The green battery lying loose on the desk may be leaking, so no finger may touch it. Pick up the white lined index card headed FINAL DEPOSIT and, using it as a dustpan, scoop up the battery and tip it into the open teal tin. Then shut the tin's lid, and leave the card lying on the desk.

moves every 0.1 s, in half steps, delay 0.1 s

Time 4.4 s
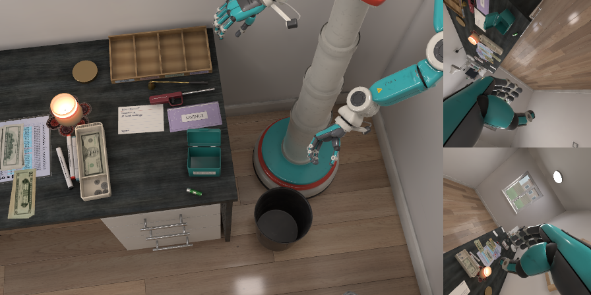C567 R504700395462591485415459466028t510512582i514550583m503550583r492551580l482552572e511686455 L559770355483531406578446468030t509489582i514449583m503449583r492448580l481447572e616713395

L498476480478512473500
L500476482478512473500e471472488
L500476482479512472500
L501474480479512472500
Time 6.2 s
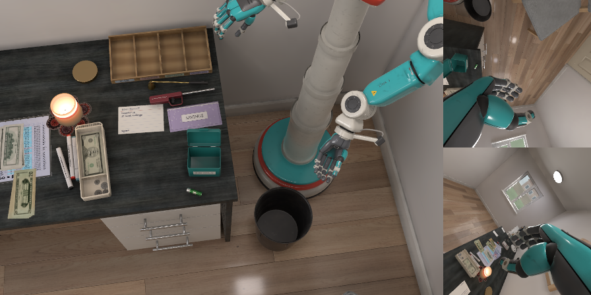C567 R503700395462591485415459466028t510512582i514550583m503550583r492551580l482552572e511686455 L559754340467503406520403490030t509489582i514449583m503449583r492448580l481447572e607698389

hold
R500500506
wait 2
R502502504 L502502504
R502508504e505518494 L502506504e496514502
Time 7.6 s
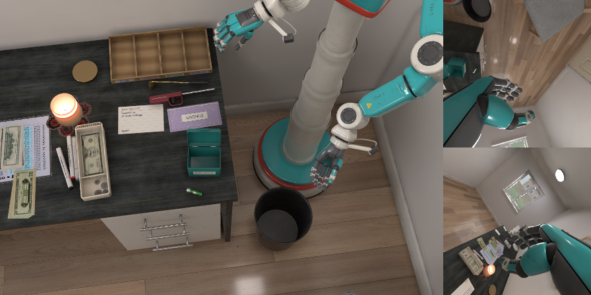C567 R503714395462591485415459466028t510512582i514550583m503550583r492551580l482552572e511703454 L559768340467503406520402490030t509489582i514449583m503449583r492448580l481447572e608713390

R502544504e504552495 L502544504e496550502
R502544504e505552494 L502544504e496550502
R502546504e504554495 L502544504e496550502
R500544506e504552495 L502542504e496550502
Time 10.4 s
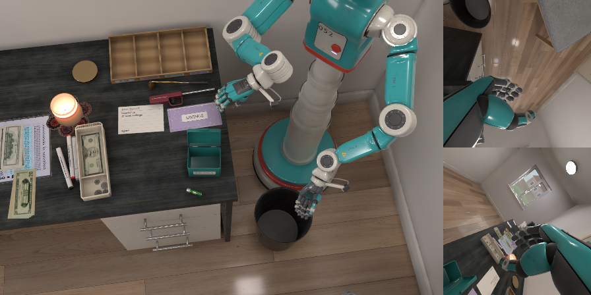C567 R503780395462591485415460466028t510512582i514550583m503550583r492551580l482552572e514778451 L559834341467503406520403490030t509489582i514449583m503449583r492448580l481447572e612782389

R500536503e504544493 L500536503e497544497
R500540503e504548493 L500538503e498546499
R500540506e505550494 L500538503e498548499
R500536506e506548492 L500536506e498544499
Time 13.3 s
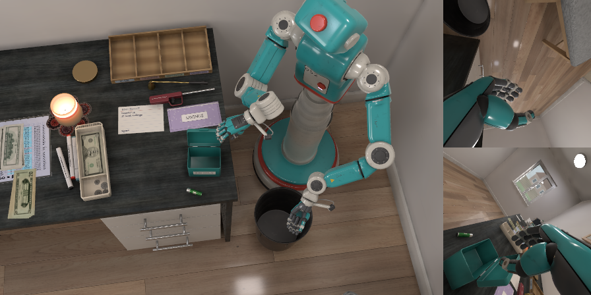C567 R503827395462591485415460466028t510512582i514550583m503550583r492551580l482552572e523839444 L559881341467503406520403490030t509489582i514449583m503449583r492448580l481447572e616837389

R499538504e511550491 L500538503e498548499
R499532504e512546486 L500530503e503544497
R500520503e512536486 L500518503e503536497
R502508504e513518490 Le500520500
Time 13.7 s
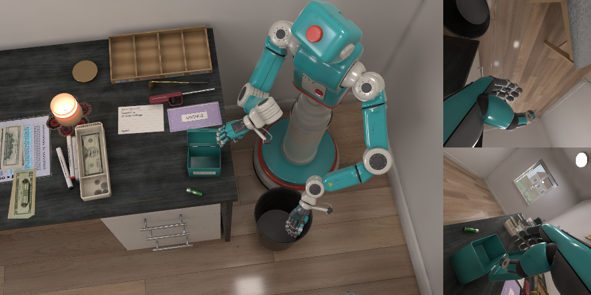C567 R503836395462592485415460466028t510512582i514550583m503550583r492551580l482552572e525850442 L559890341467503406520403490030t509489582i514449583m503449583r492448580l481447572e617847388

Re508506496
hold
hold
R499500502
hold
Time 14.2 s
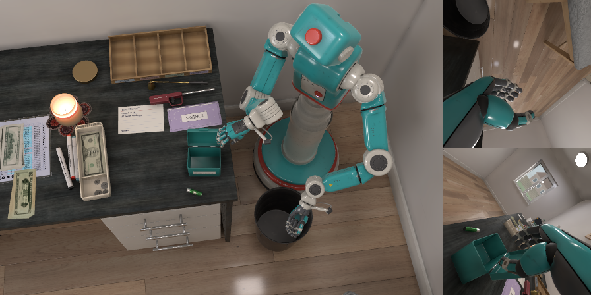C567 R504836396462591485415460466028t510512582i514550583m503550583r492551580l482552572e527852441 L559890341467503406520403490030t509489582i514449583m503449583r492448580l481447572e617849388

R498504499500506500500
R496510492500514500500e500494497
R493518486499522502500e497488495
R491522482499526502500e496484492
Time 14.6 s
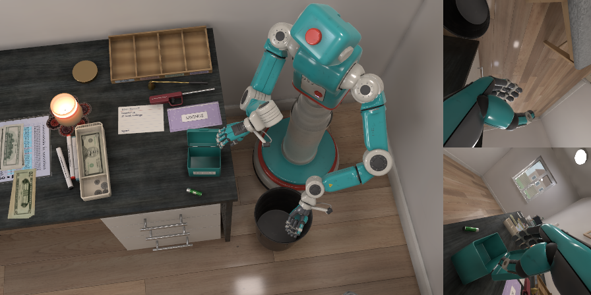C567 R503837394462591487414460470028t510512582i514550583m503550583r492551580l482552572e527851440 L559890341467503406520403490030t509489582i514449583m503449583r492448580l481447572e617849388

R490528481500530500500e500480487
R490534481498532499500e503480484
R489546488498528499500e501490493
R490556497500520500500e496500502
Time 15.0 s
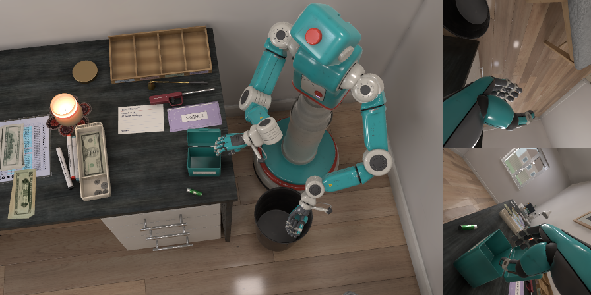C567 R501843390459591496409459490028t510512582i514550583m503550583r492551580l482552572e527848438 L559890341467503406520403490030t509489582i514449583m503449583r492448580l481447572e617849388

R492554501500512500500e494504508
R492546504500506500500e494506508
R495540503e494506508
R497534503e495506506
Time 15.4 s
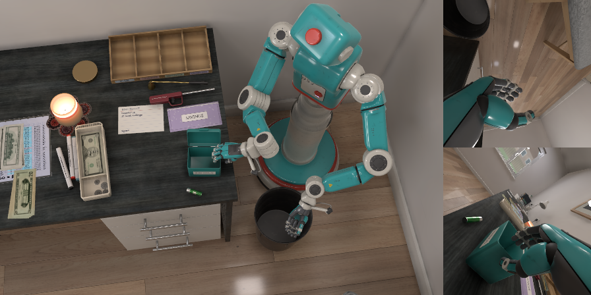C567 R499853389459591500409459500028t510512582i514550583m503550583r492551580l482552572e525849439 L559890341467503406520403490030t509489582i514449583m503449583r492448580l481447572e617849388

R499520504
hold
hold
hold
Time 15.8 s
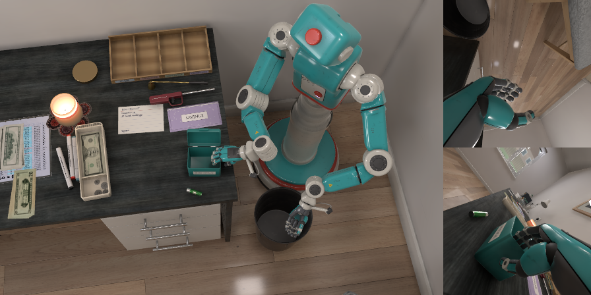C567 R499860389459591500409459500028t510512582i514550583m503550583r492551580l482552572e525850440 L559890341467503406520403490030t509489582i514449583m503449583r492448580l481447572e617849388

hold
hold
hold
R499498502
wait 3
Rt500506500i500494500m500495500r500495500l500494500
hold
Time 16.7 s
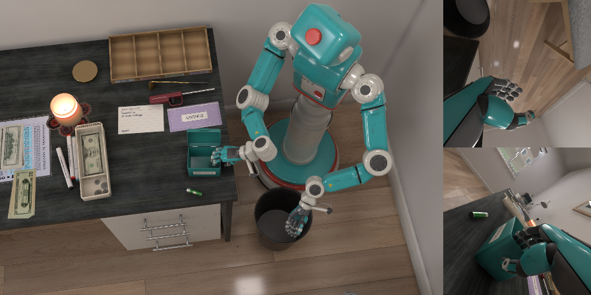C567 R498859389459591500409459500028t510512582i514550583m503550583r492551580l482552572e525850440 L559890341467503406520403490030t509489582i514449583m503449583r492448580l481447572e617849388

Ri500494500m500495500r500494500l500494500
Rt500505500i500494500m500495500r500494500l500495500
Rt500504500i500494500m500495500r500494500l500495500
Rt500504500i500493500m500495500r500494500l500495500
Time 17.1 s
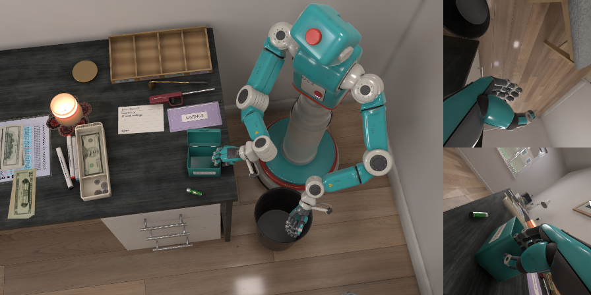C567 R498859389459591500409459500014t510519582i514542583m503543583r492543581l482544572e525850440 L559890341467503406520403490030t509489582i514449583m503449583r492448580l481447572e617849388

Rt500505500i500493500m500495500r500494500l500495500
Rt500505500i500493499m500495500r500494500l500496500
Rt500505500m500495500r500494500l500496500
Rt500501500i500497499m500495500l500495500
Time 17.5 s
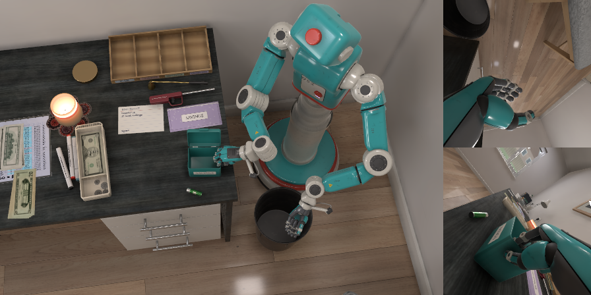C567 R498859389459591500409459500004t510523582i514536584m503538583r492537581l482539572e525850440 L559890341467503406520403490030t509489582i514449583m503449583r492448580l481447572e617849388

Rt501507498i500496499m500499500r500494499l501492500
Rt502518492i499491496m500498498r501497498l501499500
Rt503528485i498486493m500496496r501496498l501498499
Rt503529483i498484491m500495496l501498499
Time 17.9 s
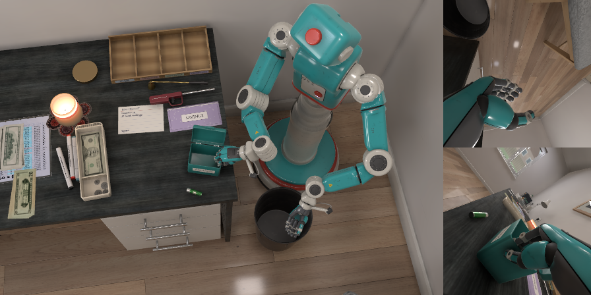C567 R498859389459591500409459500000t511524582i515534583m503534582r492532580l482534572e525850440 L559890341467503406520403490030t509489582i514449583m503449583r492448580l481447572e617849388

Rt503526484i497483491l500499500
Rt503525486
Rl500499500
hold
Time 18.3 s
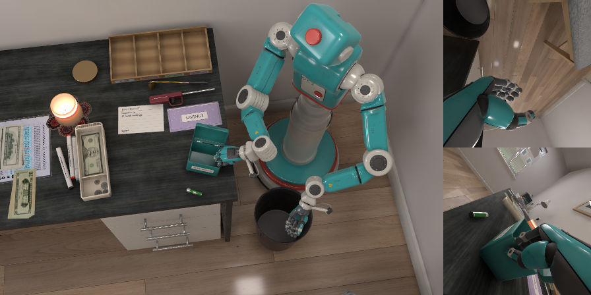C567 R498859389459591500409459500000t511526581i514534583m502533581r492532580l482533572e525850440 L559890341467503406520403490030t509489582i514449583m503449583r492448580l481447572e617849388

hold
R492498509499494502500
R487498512499486502500
R484498515500482500500
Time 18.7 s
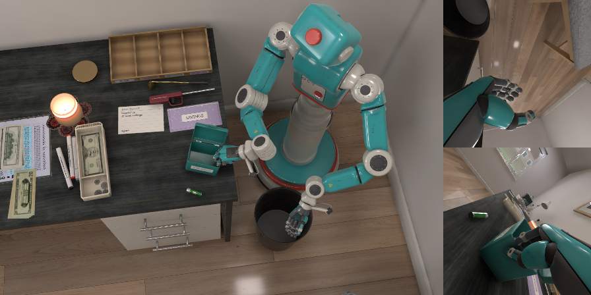C567 R497859389459591498409459497000t511526582i515534583m502533581r492532580l482532572e524850441 L559890341467503406520403490030t509489582i514449583m503449583r492448580l481447572e617849388

R483500517500480500500
R483500517500478500500t501525485i497482490l500499500
R481498516500478500500
R481498516500480500500
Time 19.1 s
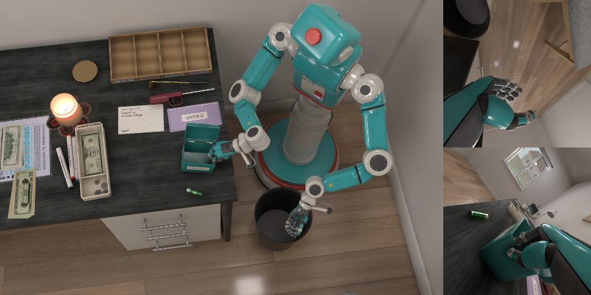C567 R494860392460591492410459483000t511526582i515534583m502533581r492532580l482532572e519853447 L559890341467503406520403490030t509489582i514449583m503449583r492448580l481447572e617849388

R481498516500480500500
R480498514500480500500
R481500513500480500500l501498499
R481498510499480502500
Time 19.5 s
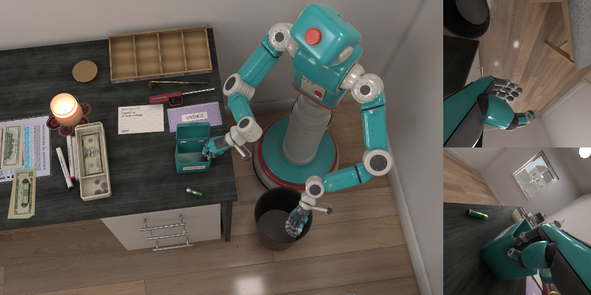C567 R490860394462591487414459469000t511526582i514534583m502533581r492532580l482532572e514855454 L559890341467503406520403490030t509489582i514449583m503449583r492448580l481447572e617849388

R478498508499478502500
R475498505500478500500
R475498502500480500500
R474498499500480500500
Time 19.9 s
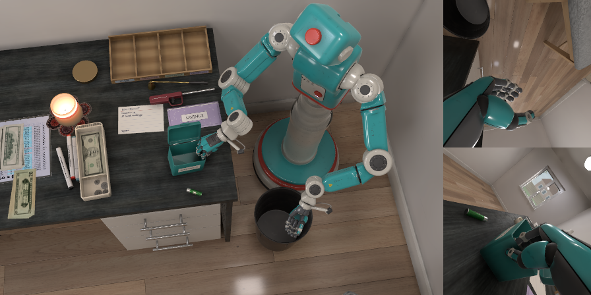C567 R485859395464591480420459456000t511526582i514534583m502533581r492531580l482531572e511855460 L559890341467503406520403490030t509489582i514449583m503449583r492448580l481447572e617849388

R473498498500480500500
R473498498500480500500
R471498497499480502500t500525486i498481490
R470498493499480502500
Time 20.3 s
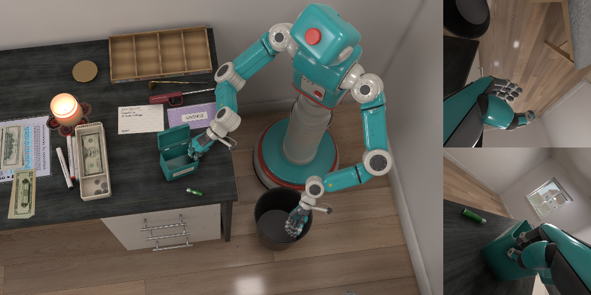C567 R479859394468591475427459444000t511526582i514534583m502533581r492531580l482531572e507854463 L559890341467503406520403490030t509489582i514449583m503449583r492448580l481447572e617849388

R468498486500478500500
R463498476500480500500
R459498465500484500500
R461498459500486500500
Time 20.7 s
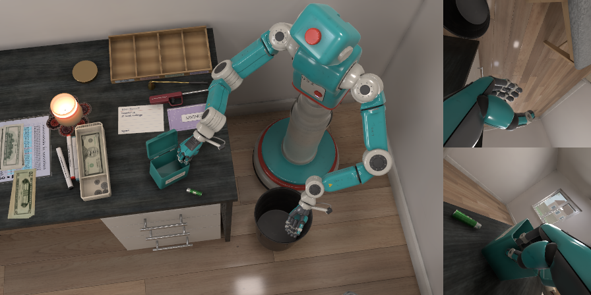C567 R471860389472591471437459434000t510526582i513534583m502533581r492531580l482531572e505850463 L559890341467503406520403490030t509489582i514449583m503449583r492448580l481447572e617849388

R464498459500488500500
R470498464499492502500
R476496472499494502500
R489496485
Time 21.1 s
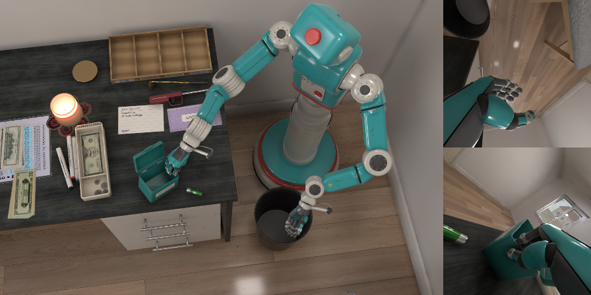C567 R464860381474591469441460430000t510526582i513534583m502533581r492531580l482531572e506842453 L559890341467503406520403490030t509489582i514449583m503449583r492448580l481447572e617849388

hold
hold
hold
hold
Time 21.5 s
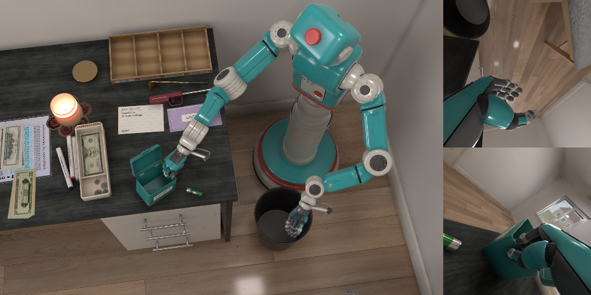C567 R462859378474591469443459429000t510526582i513534583m502533581r492531580l482531572e507839450 L559890341467503406520403490030t509489582i514449583m503449583r492448580l481447572e618849388

hold
R506498505
R508498506
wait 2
R516496490500498500500m502496499r500499500
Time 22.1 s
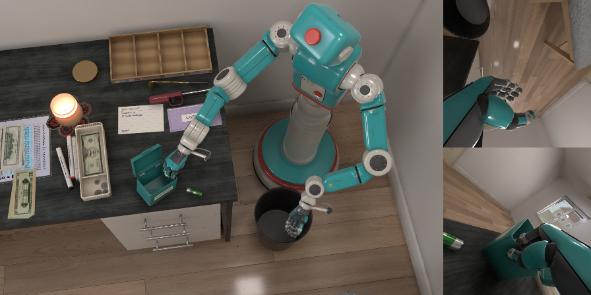C567 R462860379474591469442459429000t510526582i513534583m502533581r492531580l482531572e507840450 L559890341467503406520403490030t509489582i514449583m503449583r492448580l481447572e618849388

R528496476500496500500
R536498473499494502500
R537498479499494502500m500498499r500498499
R531498492500494500500
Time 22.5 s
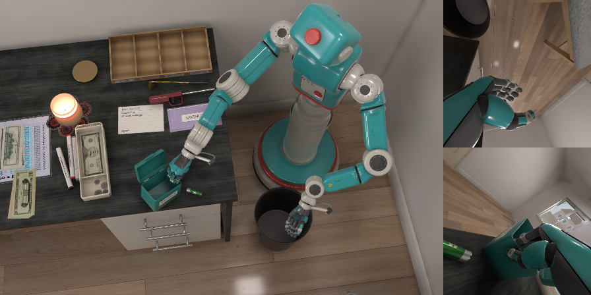C567 R467859374475591468444459428000t510526582i513534583m504533582r492532581l482531572e509839447 L559890341467503406520403490030t509489582i514449583m503449583r492448580l481447572e618849388

R523498504
R515498513500496500500
R511498518
R509498521498498499500
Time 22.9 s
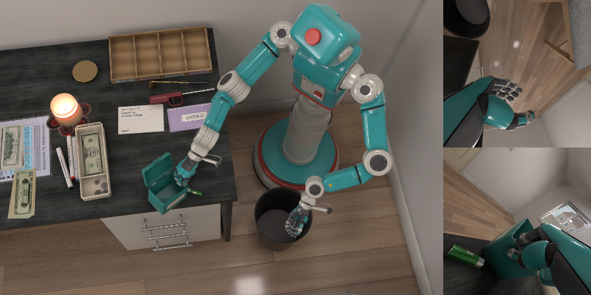C567 R471860372476591467447459426000t510526582i513534583m503533582r491531580l482531572e510841448 L559890341467503406520403490030t509489582i514449583m503449583r492448580l481447572e618849388

R508498522
R508498522500498500500
R509498521
R509498521500498500500e491502516
